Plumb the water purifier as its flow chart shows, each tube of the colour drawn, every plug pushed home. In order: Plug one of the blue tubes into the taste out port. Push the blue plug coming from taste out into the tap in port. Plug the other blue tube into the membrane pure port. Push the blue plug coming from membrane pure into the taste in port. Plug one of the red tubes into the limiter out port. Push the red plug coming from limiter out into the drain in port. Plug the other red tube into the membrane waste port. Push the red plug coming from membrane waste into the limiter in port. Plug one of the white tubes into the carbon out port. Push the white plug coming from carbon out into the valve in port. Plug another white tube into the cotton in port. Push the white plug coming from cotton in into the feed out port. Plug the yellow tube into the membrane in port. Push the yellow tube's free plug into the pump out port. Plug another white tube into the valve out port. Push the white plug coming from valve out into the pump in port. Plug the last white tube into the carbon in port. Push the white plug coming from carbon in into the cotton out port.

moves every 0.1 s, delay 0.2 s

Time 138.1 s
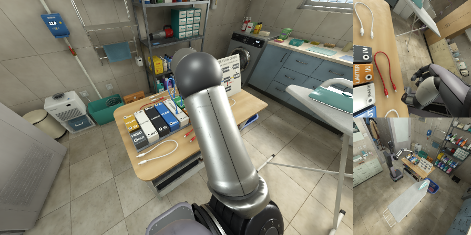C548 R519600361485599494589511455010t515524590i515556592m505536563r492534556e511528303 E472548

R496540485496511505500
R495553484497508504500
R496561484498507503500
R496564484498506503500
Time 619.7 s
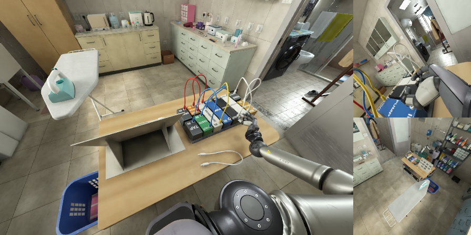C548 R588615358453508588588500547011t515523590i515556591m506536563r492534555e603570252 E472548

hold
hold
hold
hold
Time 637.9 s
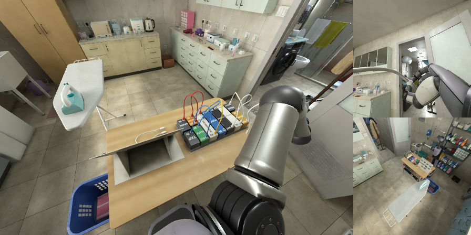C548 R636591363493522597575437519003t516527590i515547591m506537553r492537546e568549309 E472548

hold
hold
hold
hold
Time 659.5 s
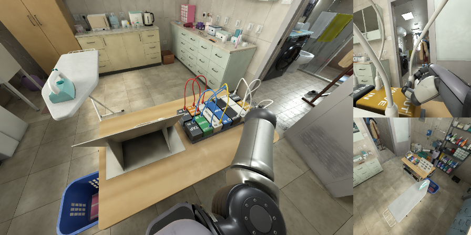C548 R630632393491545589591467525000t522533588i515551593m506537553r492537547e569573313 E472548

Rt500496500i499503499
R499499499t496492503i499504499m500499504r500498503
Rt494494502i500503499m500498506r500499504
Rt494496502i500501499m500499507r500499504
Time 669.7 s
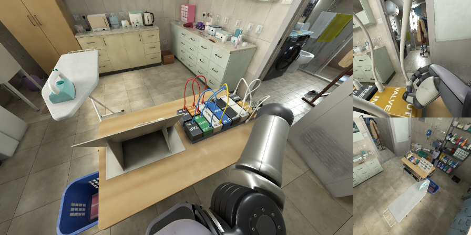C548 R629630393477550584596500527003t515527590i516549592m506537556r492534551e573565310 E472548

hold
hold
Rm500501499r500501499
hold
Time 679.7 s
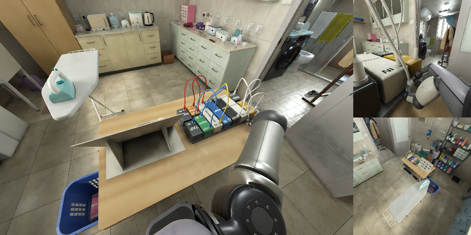C548 R617648379461561569577481561003t515527590i515549591m506537556r492534550e574572310 E472548

R500493493500500502500t502517491i503484490
R501487488501501504500m500501499
R500482483502502505500t503517491i502483489r500501499
R495476480503504507500m500500499
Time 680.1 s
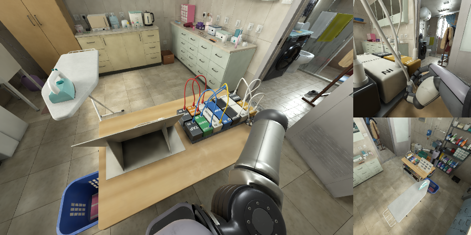C548 R617646377460561569577482561003t514528590i517548592m505538554r492535548e574571310 E472548

R489471478504506509500
R480466477505509511500
R474464477505511511500
R467466478506512511500e472460505
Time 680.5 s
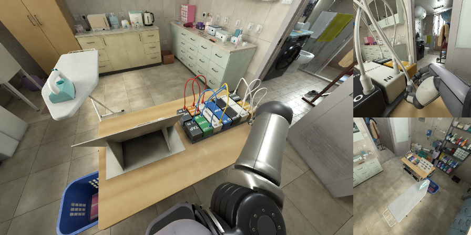C548 R616638371459555573582487556003t514528590i515548592m505538553r492536547e572563310 E472548

R462470479506512510500
R456476481505512509500
R452481483505512507500
R452485488504511506500
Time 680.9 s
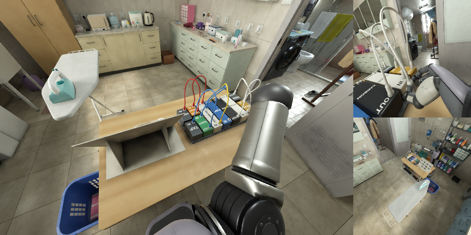C548 R605627364464545582590494543002t515528590i515548592m505538553r492536547e564550312 E472548

R456490494504510504500
R463495506502508503500
R470500516501506502500
R476504524501504501500
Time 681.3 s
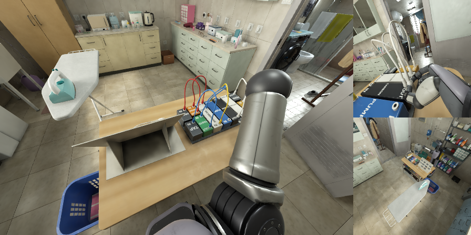C548 R590622360473539588595499530002t515528590i515548592m505538553r492536547e555540311 E472548

R481505526
R486505523500502500500
R490503517
R494501509
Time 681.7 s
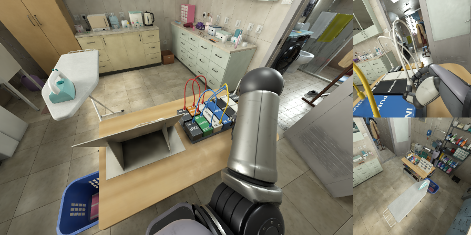C548 R582624368476537590597500525002t515528590i515548592m505538553r492536547e551539312 E472548

hold
hold
hold
hold
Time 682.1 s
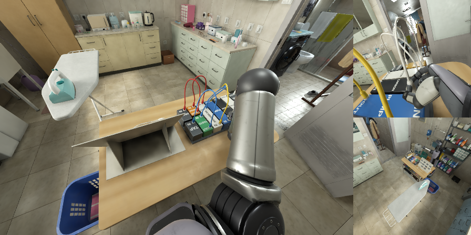C548 R580625372477538590597500525003t515528590i515548592m505538553r492536547e549540313 E472548

hold
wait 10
R500505500504500499500
R501509499507500499500
R502512499507500499500t502516492i504483488r500501499
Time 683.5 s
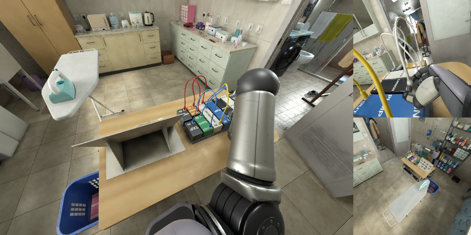C548 R580625371477538590597500525003t515528590i515548592m505538553r492536547e549540313 E472548

R502511498505500499500
R500508498503500500500
R499506499e500510504
hold
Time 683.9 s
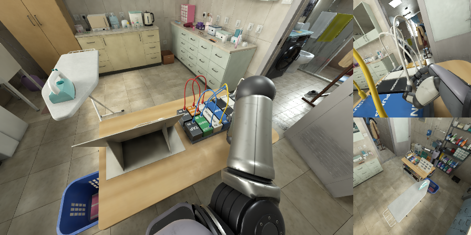C548 R581628371478531592597497525003t515528590i515548592m505538553r492536547e552546315 E472548

hold
hold
hold
hold
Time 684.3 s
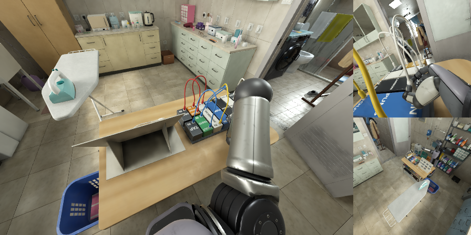C548 R581629372477530593597497525003t515528590i515548592m505538553r492537546e552548316 E472548

R499500499495500499500t501515493i504484488
R499500498490500497500t500513495i503486490
R499500498487500496500t500511496i503487491
R499500498486501496500t500510496i502488492
R499500498490501498500t500509497i502489493
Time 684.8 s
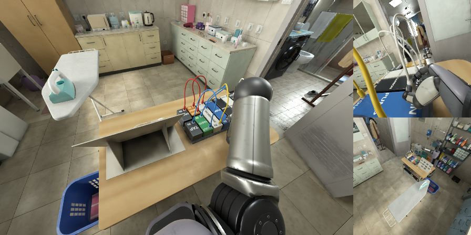C548 R581630372478534591597497525003t515528590i515548592m505538553r492537546e551547316 E472548

hold
Rt500509497i500490494
Rt500508497
hold
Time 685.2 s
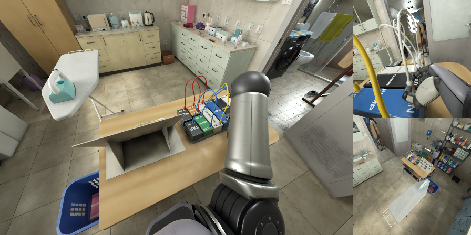C548 R581630371480546586597497525003t515527591i517548592m505538553r492537546e547543315 E472548

Ri502491494
R499501499t501511495i503488492r500500501
R499503500500500498500t502519490i504482486m500500501r500499501
R499504501501500496500t503526484i506477479
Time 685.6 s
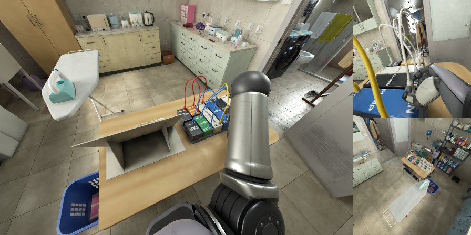C548 R581630371480546586597497524004t515527591i515548592m505538553r492537546e547543315 E472548

R498506500501500495500t503526483
R498507499501500494500i506476478m500500499
R499507498501500494500r500501499
R500506496501500494500
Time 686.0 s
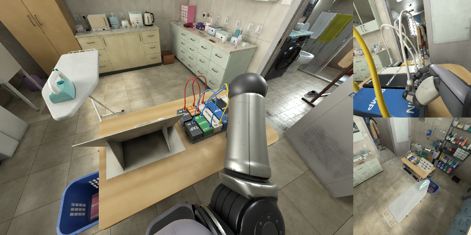C548 R581631372482546587597493524002t516528591i516548592m505538554r492536547e546544316 E472548

R500507497500500495500
R500507498500500496500
R499507499500500496500
R498508500500500496500
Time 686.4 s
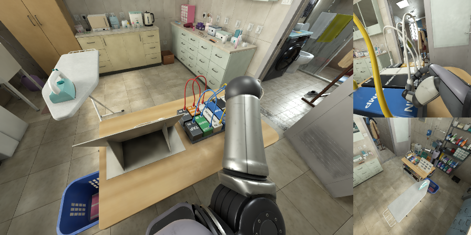C548 R582632371485546588596486524002t518529590i516548592m505538553r492537547e545547318 E472548

R498509500500500496500
R498509500500500496500
R498509500500500496500t500524482i506476480
R498506499
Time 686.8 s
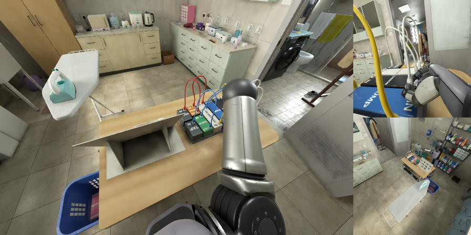C548 R582633372487545588595481524001t519529590i516548592m505538553r492537547e544550319 E472548

R498507499500500498500
R499507498
R499507499499500499500
R499507499499500499500
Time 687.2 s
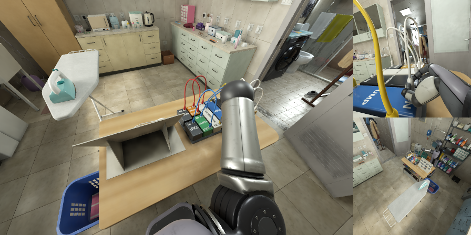C548 R582633372488545589594477524001t520530590i515549592m505538553r492537547e544552320 E472548

R498507499499500498500
R498507499500500497500
R497507498500501496500
R497506498500501496500
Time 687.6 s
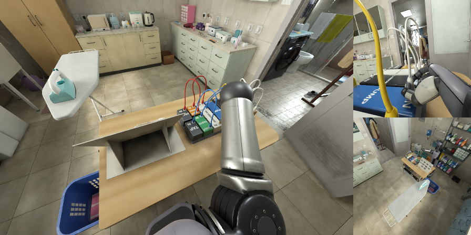C548 R582633372489545589594475524000t521530589i515549592m505538553r492537547e544552320 E472548

hold
R498506498
hold
hold
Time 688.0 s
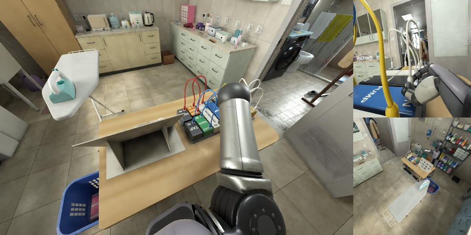C548 R581633372492544589593470523000t521531589i515549592m505538553r492537547e542554321 E472548

R499501499500500500500
R499498499t499517489i505479486
R500497499t499506497i502492497
Rt500499500i500501500
Rt500498500i500502500
Rt500498499i499503499
